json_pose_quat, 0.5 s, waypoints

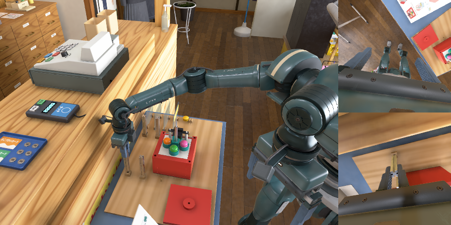R 571 -428 142, 0 0 -100, -61 -79 0, 15. L 406 94 448, 0 0 -100, 0 -100 0, 110. Base. Camera 717 275 876, -34 -72 -61, -91 42 1
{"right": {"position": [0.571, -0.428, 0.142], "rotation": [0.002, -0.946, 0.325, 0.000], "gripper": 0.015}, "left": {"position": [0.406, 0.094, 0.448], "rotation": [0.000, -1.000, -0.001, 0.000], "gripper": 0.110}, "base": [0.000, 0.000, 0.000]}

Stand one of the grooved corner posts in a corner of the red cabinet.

{"right": {"position": [0.560, -0.426, 0.255], "rotation": [-0.002, -0.946, 0.325, 0.000], "gripper": 0.000}}
